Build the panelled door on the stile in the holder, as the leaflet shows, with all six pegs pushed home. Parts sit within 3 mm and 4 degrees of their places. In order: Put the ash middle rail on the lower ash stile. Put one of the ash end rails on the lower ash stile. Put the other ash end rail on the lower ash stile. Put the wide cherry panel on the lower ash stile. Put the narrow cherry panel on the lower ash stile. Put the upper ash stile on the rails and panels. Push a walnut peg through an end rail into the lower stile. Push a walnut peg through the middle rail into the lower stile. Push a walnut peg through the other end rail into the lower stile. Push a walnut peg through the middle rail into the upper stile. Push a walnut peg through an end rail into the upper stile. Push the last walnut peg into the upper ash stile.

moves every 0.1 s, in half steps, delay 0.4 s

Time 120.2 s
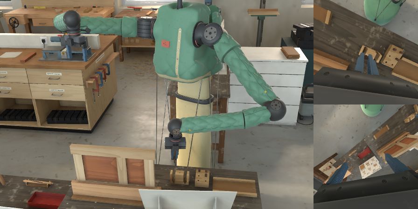C526 R388638686500600500583500445110e344612801 L511766634496599511600504503012e636697632

L393534487477504502500
L394532489477502502500
L393526490475502502500e384528504
L394522492472504502500e381520504
L390516490470506501500e377518509
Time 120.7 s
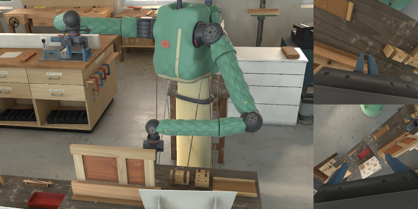C526 R388638686500600500583500445110e344613801 L482773630495599490600505499012e607710630

L389514492470504501500e378516514
L389510492469504503500e375512517
L390508493466504503500e377506519
L390504493466506503500e378502523
L389500495466506503500e373496529
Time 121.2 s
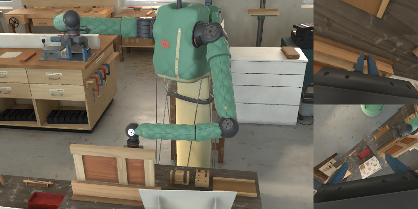C526 R388638686500600500583500445110e344612801 L452780627494594467600504495012e578716632

L389496495465506501500e372492533
L388494496465504501500e370488539
L395492497465504501500e376486541
L399490498466506503500e383484545
L415490498470506501500e399484545
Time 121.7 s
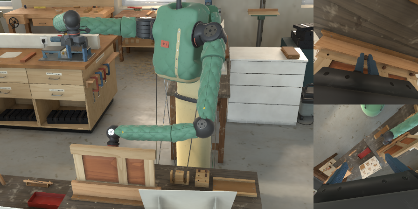C526 R388638686500600500583500444110e344612800 L422781625492581441599503490012e547716637

L435490500477504502500e415484541
L466492500486502501500e447490528
hold
hold
L504498498
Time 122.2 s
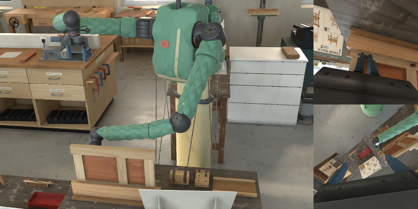C526 R388638686500600500583500445110e344612800 L396780624489560421599500486012e522712646

L504500498
L505512494
L509524487502500501500
L507524482
L506512481
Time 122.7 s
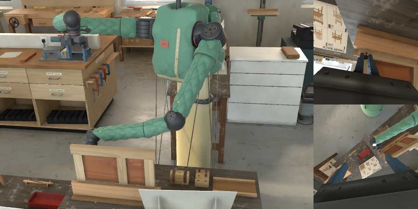C526 R388638686500600500583500445110e344612800 L393779624488557419599500485012e520711647

L503502481
L501498480
L500496479
L498496477
L499496476
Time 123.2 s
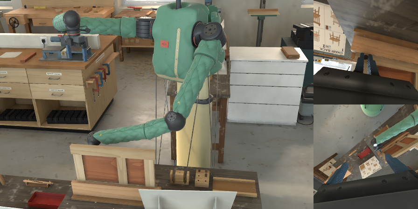C526 R388638687500600500583500444110e344612800 L394784620488557419599500485012e521713648

L500496479e479488503
hold
L502496494
hold
hold
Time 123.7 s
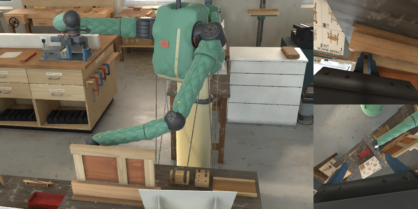C526 R388638686500600500583500445110e344612800 L393784614488557419599500485012e520711647

L503496500500500500500
hold
hold
hold
L504496501
hold
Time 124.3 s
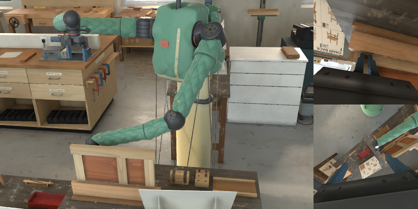C526 R388638686500600500583500445110e344612800 L393784614488558420599500485012e520710646

hold
hold
L503496500500500500519
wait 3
L505496507
L509490526
L523486544503498500500
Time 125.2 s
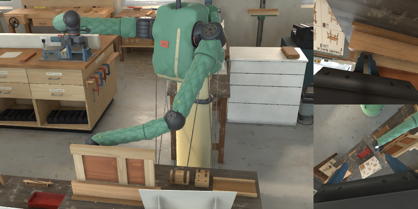C526 R388638686500600500583500445110e344612800 L393784614488558420599500485028e520710646

L557486541513498500500e541512485
L591490525523496501500e577514465
L612492511528496501500e597514459
L617494508530496499500e602514463
L618494506531496497500e604510467
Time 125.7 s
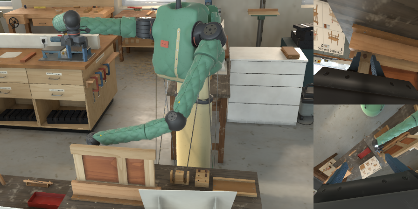C526 R388638686500600500583500445110e344612800 L396783620488560421599500485031e526713645

L614492505531496497500e601506473
L614492508533496499500e603502477
L615492506533496499500e605498479
L617492508533496499500e605496482
L617490505531494497500e604492483
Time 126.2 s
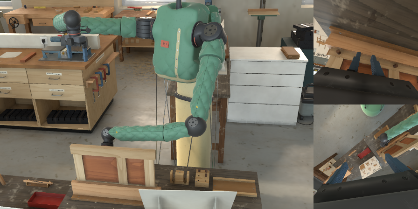C526 R388638686500600500583500445110e344612800 L424781623490578438599503489031e555716635

L618490503531494497500e603488487
L614488502533496499500e601484489
L614488502533496499500e601478492
L614486502533496499500e600474493
L615484501534496497500e600468496
